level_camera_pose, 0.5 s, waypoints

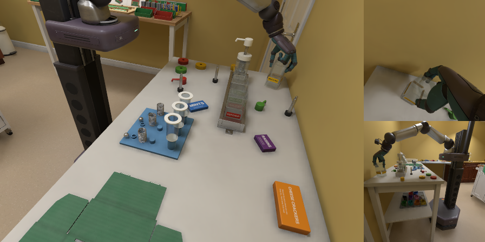R 453 331 825, 0 100 0, 81 0 -59, 51, tips 15 15 125, 23 82 125, 6 81 125, -10 40 61, -21 40 55. Base. Camera 1289, 4 63 78, 100 -7 0
R613583456500600500581500441051t500500500i500500500m500500500r500500500l500500500 B500500500

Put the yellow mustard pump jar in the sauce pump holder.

R603558452496600498585502448036t506554477i498468492m499471490r500500497l500500497
